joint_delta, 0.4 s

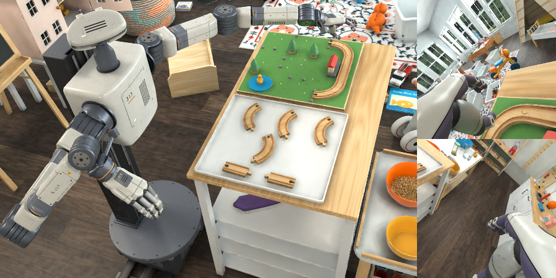R joints -29 80 73 132 92 -98 32, 356 -395 1073, 0 0 -100, 100 0 0, 96, tips 15 -12 123, 21 106 124, 4 106 125, -13 107 122, -28 104 102. L joints 82 57 -84 38 55 -36 39, 694 728 909, 24 25 -94, -72 -61 -35, 53, tips 16 -37 123, 23 -104 124, 5 -106 125, -10 -40 66, -22 -39 59. Torso joints 602. Base. Camera 920 -946 2069, -34 60 -72, 92 37 -13

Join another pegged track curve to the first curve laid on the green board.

L507550508729476401553502t499524501i500520502m500523500r500500499l500500500 B500500500
